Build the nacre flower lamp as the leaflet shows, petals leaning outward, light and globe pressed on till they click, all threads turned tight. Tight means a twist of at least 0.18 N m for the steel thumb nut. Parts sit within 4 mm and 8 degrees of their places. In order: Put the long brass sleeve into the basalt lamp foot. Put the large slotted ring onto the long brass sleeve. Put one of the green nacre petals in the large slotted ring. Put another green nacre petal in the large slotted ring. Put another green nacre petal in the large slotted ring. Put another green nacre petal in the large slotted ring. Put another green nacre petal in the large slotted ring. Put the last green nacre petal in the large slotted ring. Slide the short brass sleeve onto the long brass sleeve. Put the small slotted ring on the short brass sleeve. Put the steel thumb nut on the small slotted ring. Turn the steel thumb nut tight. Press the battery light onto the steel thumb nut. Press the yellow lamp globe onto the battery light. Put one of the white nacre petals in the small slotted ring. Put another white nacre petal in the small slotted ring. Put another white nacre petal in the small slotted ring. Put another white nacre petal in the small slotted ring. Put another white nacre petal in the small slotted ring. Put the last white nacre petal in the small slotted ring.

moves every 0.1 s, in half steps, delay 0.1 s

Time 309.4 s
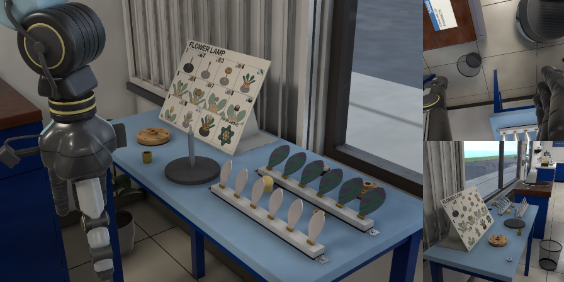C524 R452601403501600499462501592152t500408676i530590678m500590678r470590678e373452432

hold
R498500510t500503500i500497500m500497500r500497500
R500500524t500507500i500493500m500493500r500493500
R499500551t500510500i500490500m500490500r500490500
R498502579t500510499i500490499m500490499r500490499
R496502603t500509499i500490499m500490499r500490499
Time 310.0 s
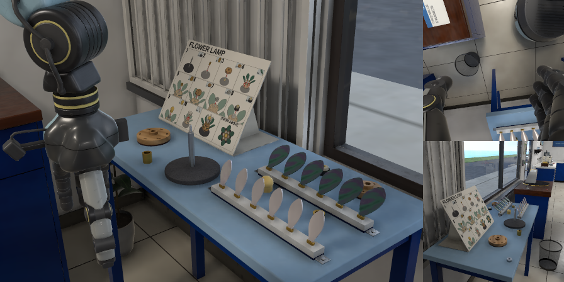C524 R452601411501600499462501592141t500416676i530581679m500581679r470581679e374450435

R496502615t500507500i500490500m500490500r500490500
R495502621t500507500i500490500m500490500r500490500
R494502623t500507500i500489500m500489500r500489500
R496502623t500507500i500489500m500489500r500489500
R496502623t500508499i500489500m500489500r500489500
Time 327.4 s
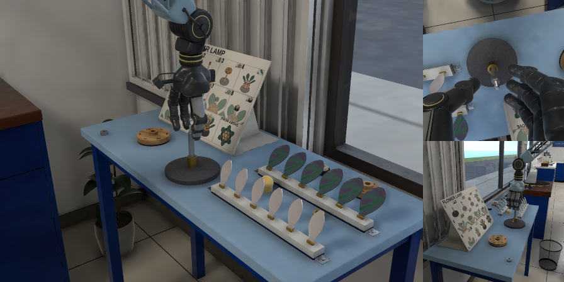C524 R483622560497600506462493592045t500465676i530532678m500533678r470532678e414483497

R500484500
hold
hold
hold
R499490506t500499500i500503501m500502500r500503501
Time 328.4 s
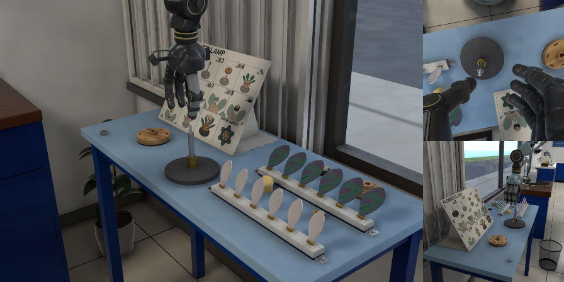C524 R479611570497600505462494592062t500456676i530542678m500542678r470542678e408479501

R444512596496500499500t500488500i500512500m500512500r500512500e499504551
R440524595t500488500i500511500m500512500r500511500
R441532593498500498500t500487500i500511500m500512500r500511500
R441540593498500498500t500487500i500511500m500512500r500511500
R442548589498500498500t500487500i500512500m500512500r500512500
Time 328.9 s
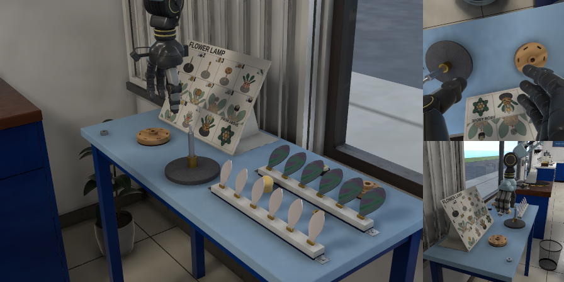C524 R463617596498600502462497592097t500439676i530560679m500560679r470560679e408481516

R447554584498500498500t500488499i500512499m500511499r500512499
R450562576498498498500t500488499i500511499m500510499r500511499
R457570570498500498500t500491500
R470568556i500503500r500503500
R481562539t500498500r500501500
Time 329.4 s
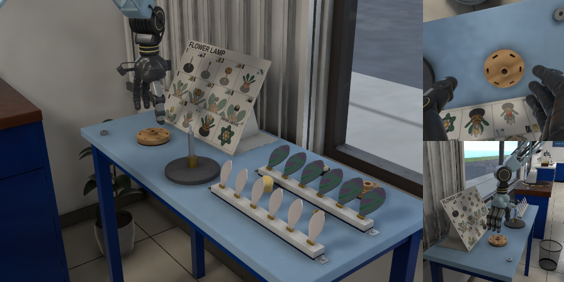C524 R449634617500600500462500592128t500423676i530575678m500575678r470575678e411489536

R490546521500498500500
R496528509
R499512504
hold
hold
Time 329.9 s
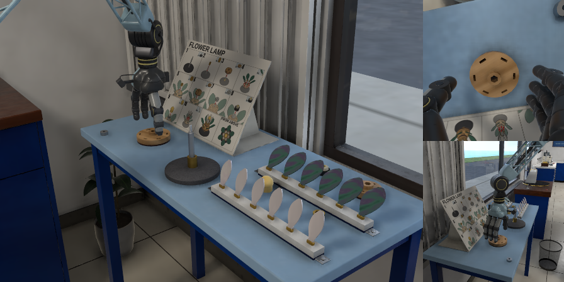C524 R448643622500600500461500592129t500422676i530575678m500575678r470575678e414495544

hold
hold
R502512502t500504500i500496500m500496500r500496500
R501526504t500505501i500498501m500497501r500497501
R501540504t500502500i500499500m500498500r500499500
R502544502500500498500t500501500i500499500m500499500r500499500
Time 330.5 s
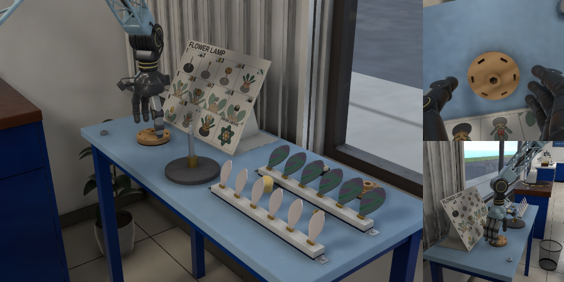C524 R448647623500600500461500592124t500425676i530573678m500573678r470573678e415497545

R502536500t500506501i500495500m500496500r500496500
R500524500t500499500i500499500m500499500r500499500
R500512498t500501500i500499500m500499500r500499500
Rt500498499i500501500m500501500r500501500
hold
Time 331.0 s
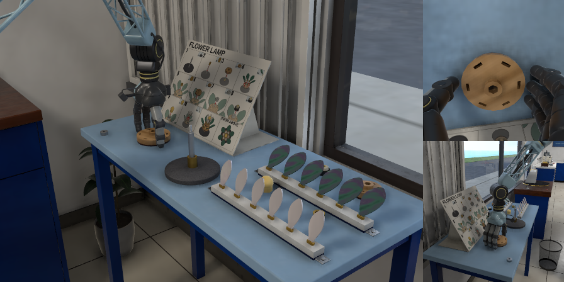C524 R448654623500600500461500592120t500427676i530571678m500570678r470571678e418501549

hold
R500500500t500502500i500499500m500498500r500498500
Rt500506500i500496500m500495500r500495500
hold
Ri500496500m500495500r500495500
Ri500496500m500495500r500495500
Rt500502500i500496500m500495500r500495500
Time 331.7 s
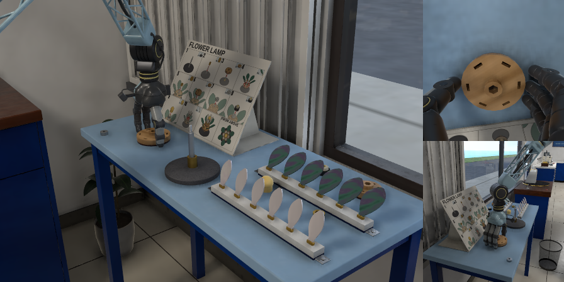C524 R448654623500600500461500592111t500431676i530567678m500566678r470567678e418501549

Rt500503500i500495500m500495500r500495500
Rt500504500i500495500m500501500r500495500
Rt500499500i500495500m500501500r500495500
Ri500495500r500495500
Ri500495500r500495500
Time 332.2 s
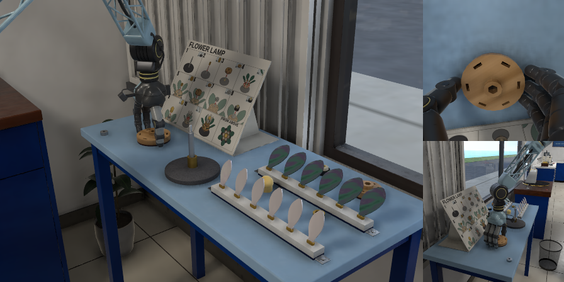C524 R448654623501600500461500592108t500433676i530561678m500564678r470559678e418501549

Ri500495500r500495500
Ri500495500r500495500
Ri500495500r500495500
Ri500495500r500501500
Rt500507500i500499500m500498500r500499500
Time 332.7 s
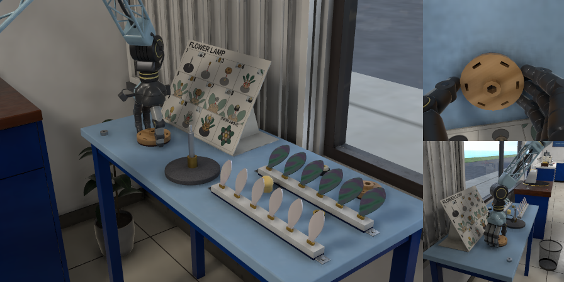C524 R448654623500600500461500592110t500431676i530554678m500564678r470553678e418501549

Rt500515501i500497500m500495501r500496500
Rt500520501i500494500m500492501r500492500
Rt500520500i500490499m500492500r500490499
Rt500520500i500488499m500491500r500488499
hold
Rm500491500
R500500500
hold
R500498500
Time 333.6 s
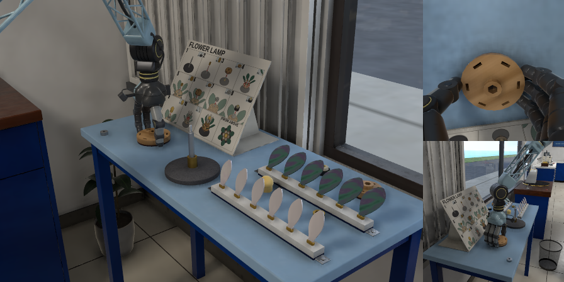C524 R448654623501600500461500592104t500435676i530554678m500562678r470553678e418501549

R500490500
R502480498
R508458491500502500500
R514438480
R523424461500506500500
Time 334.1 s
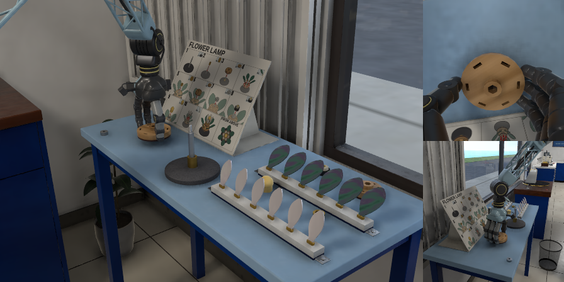C524 R449648621501600500462500592104t500435676i530554678m500562678r470553678e416498547

R532418443500512500500e485454434
R542422426500516502500e485454426
R547426417500518502500
R550432411500520502500
R551438407500522500500
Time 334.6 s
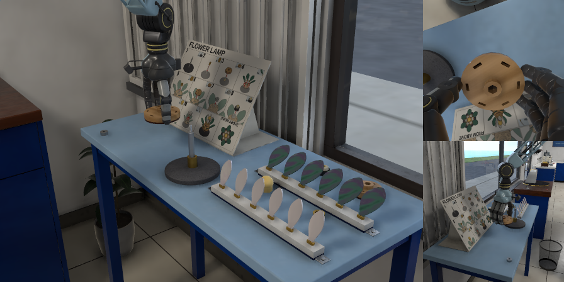C524 R460626603501600500474500597104t500435676i530554678m500562678r470553678e411486529

R554444404498522500500
R553448406498520502500
R554454404500518502500
R554464402500518500500
R547482409498512500500
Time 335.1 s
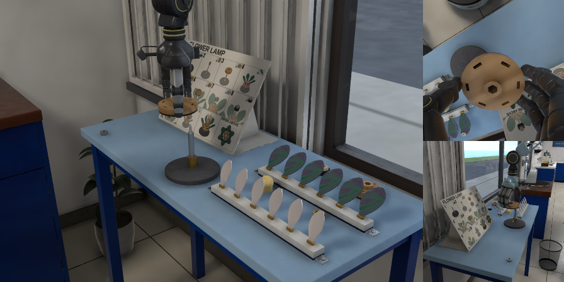C524 R474612577500600501493500600104t500435676i530554678m500562678r470553678e405477513

R538500423498508500500
R526516448
R514522468
R506520487
R501512496
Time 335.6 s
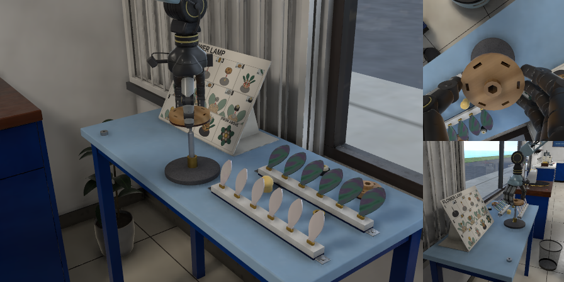C524 R482614561500600500498500600104t500435676i530554678m500562678r470553678e406477506

hold
hold
hold
R500502500500502500500
R500508500500504500500
R500518500500504502500
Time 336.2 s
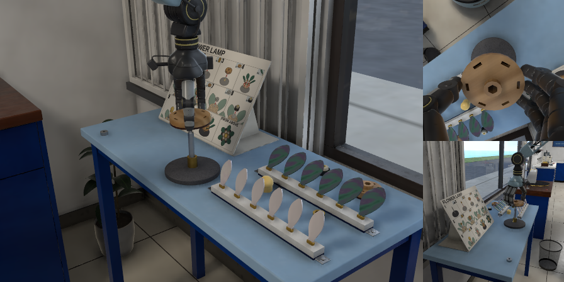C524 R482616561501600500499500600104t500435676i530554678m500562678r470553678e406478506

R500526500
R500528500500502500500
R500526500
R500524500
R500526500
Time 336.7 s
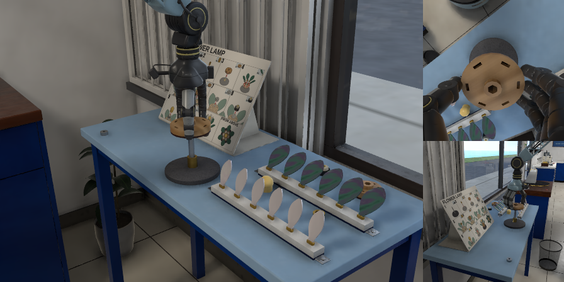C524 R482622561500600500502500600104t500435676i530554678m500562678r470553678e410481508

R500534500500498500500
R500542500500496500500
R500550500500496500500e526524501
R500550500e526524501
R498540498500498498500
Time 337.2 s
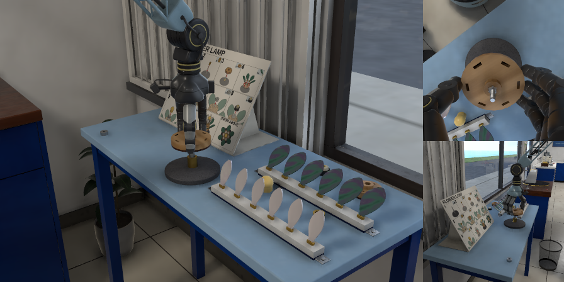C524 R482633561500600499499501600104t500435676i530554678m500562678r470553678e416486509

R500530500
R500520498500498500500
R500512498
hold
R500500500
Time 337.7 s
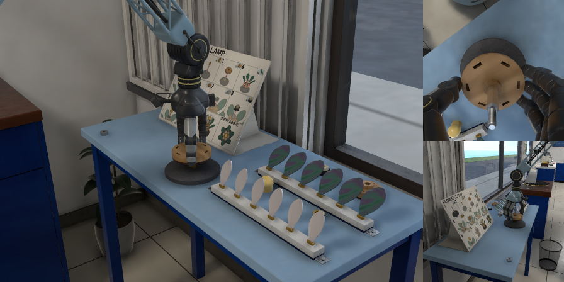C524 R482641561500600499498501600104t500435676i530554678m500562678r470553678e420489510

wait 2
Rt500515500i500492500m500493500r500492500
Rt500505500i500497500m500498500r500497500
Rt500499500i500501500m500501500r500501500
hold
Rt500499500i500501500m500501500r500501500
Ri500501500m500501500r500501500
Rt500497500i500503500m500503500r500503500
Rt500495500i500509500m500506500r500509500
Rt500493500i500514500m500509500r500514500
Rt500492500i500514500m500511500r500514500
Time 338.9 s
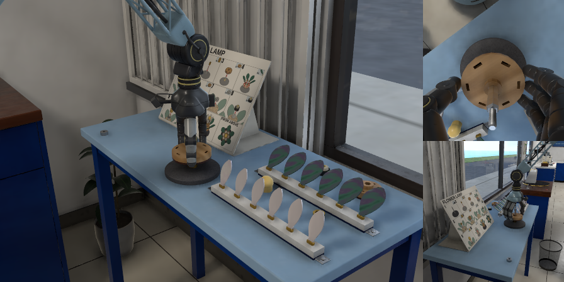C524 R482641561500600500498500600112t500431676i530559678m500566678r470559678e420489510

Rr500510500
Rt500497500m500503500
Rt500499500
Rt500501500m500498500
Rm500498500
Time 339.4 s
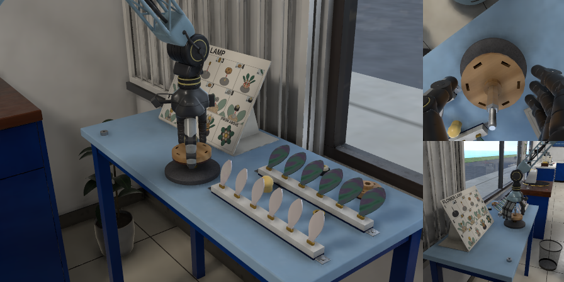C524 R482641561500600499498501600127t500424676i530573678m500575678r470573678e420489510

R500498500m500498500
R500492500
R500474500
R498456500
R498438498t500499500
R500424498
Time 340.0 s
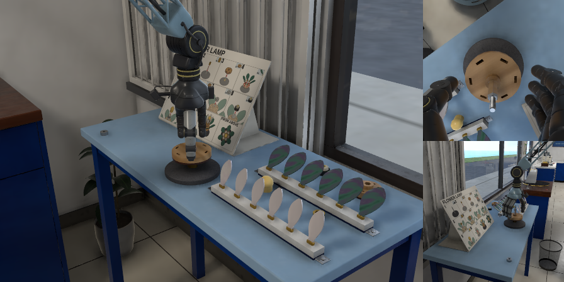C524 R482634561500600499498501600126t500425676i530573678m500574678r470573678e417487509

R503420492
R507424485
R513436472
R517448462
R515466464
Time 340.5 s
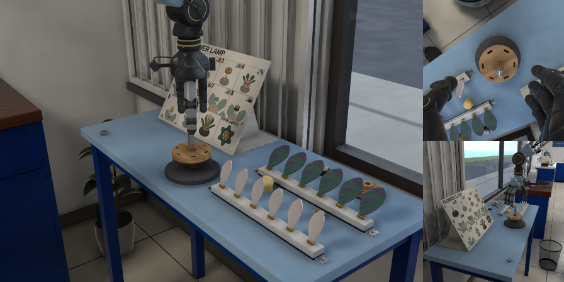C524 R484614556500600500498500600127t500424676i530573678m500574678r470573678e407478504

R510480475
R506490489
hold
R500500500
hold
B501500500
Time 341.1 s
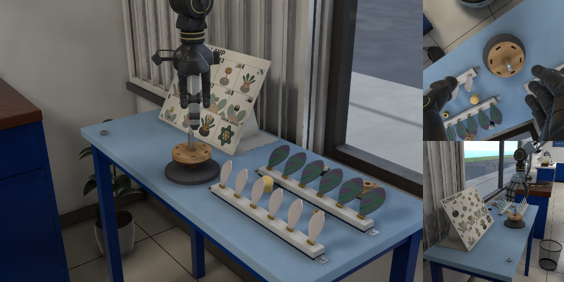C524 R486610552500600499498501600127t500424676i530573678m500574678r470573678e404477501

B508500500
B522500500
B537500500
B548500500
B553500500
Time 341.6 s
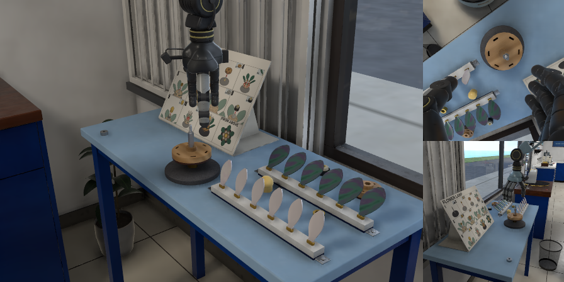C524 R494610555500600500498500600127t500424676i530573678m500574678r470573678e413476504

B554500500
B550500500
B540500500
B527500500
hold
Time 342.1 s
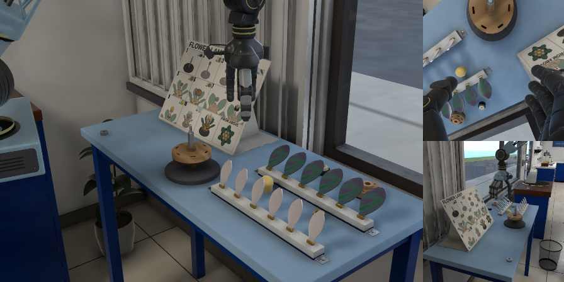C524 R519610566500600499498501600127t500424676i530573678m500574678r470573678e438477515

hold
hold
hold
hold
hold
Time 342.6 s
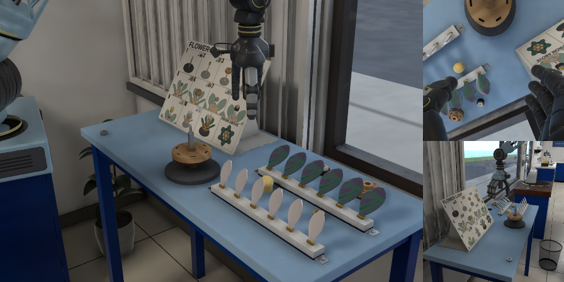C524 R522610567500600499498501600127t500424676i530573678m500574678r470573678e440477516

hold
hold
R510498502494508499500t500502500i500499500m500499500r500499500
R522498504488518500500t500506500i500495500m500495500r500495500
R538506501478532500500t500509500i500492500m500492500r500492500
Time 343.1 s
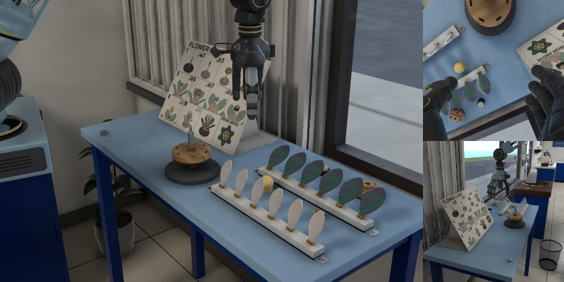C524 R522610566500600498500502600126t500424676i530573678m500574678r470573678e441477517

R554518493469544503500t500511500i500490500m500490500r500490500
R557534486464548506500i500489500m500489500r500489500
R556546481464550508500t500506500i500489500m500489500r500489500
R550546482466546508500t500505500i500488500m500488500r500488500e572588574
R544544490472540511500t500506500i500488500m500488500r500488500e560590584
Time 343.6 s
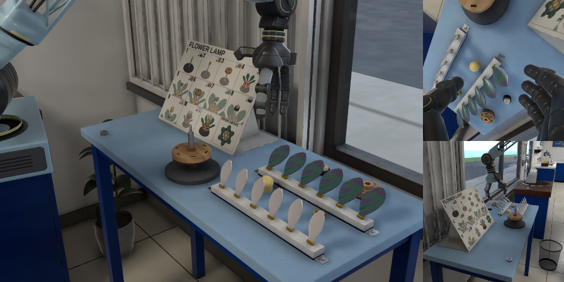C524 R535616563490596473538529588101t500436676i530559678m500560678r470559678e456491533

R539542497476536512500t500508500i500488500m500488500r500488500e554594587
R538540501478534510500t500509500i500489500m500489500r500489500e553600566
R534538504480530511500t500510500i500489500m500489500r500489500
R529538507483528513500t500510500i500489500m500489500r500489500
R525536510486524512500t500510500i500489500m500488500r500489500
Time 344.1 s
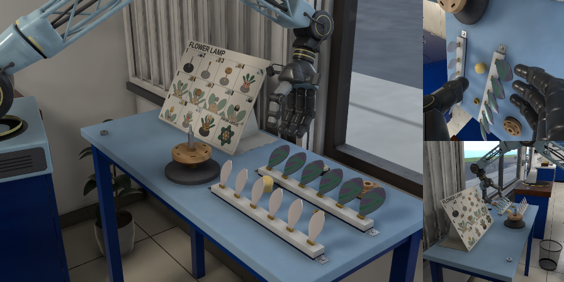C524 R546627562468586460560551562073t500446676i530541678m500542678r470542678e471517551

R517532507490516508500t500511500i500495500m500495500r500495500
R508522503495510505500t500512500i500496500m500495500r500496500
Rt500512500r500498500
R500502500t500502500i500498500r500498500
Rt500507498i500494499m500494499r500494499
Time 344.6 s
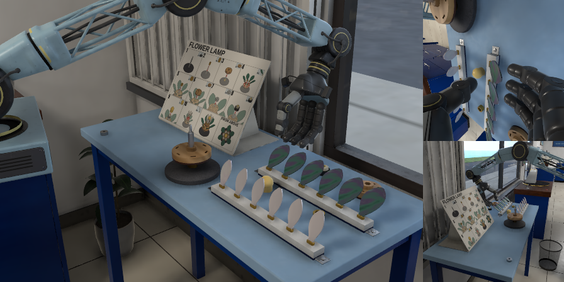C524 R549633564456580459564560548047t500461676i530531678m500532678r470532678e479536554

Rt500502500i500499500m500499500r500499500
Rt500502500r500499500
R500500500t500505500i500508500m500508500r500508500
Rt500513501i500512501m500510500r500512501
Rt500513501i500512501m500510500r500512501
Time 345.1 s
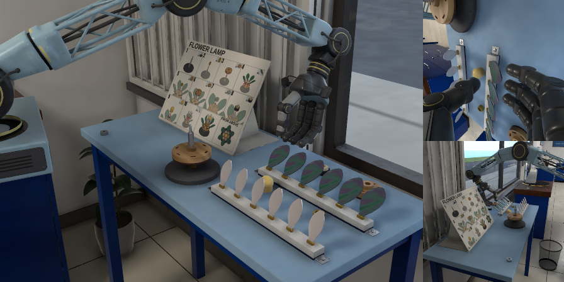C524 R549633564456580459564560549042t500465676i530531678m500531678r470530678e479535554

Rt500514500i500512500m500508500r500512500
Rt500516498i500511499r500511499
Rt500514497r500509499
Rt500510498i500505500
Rr500502500
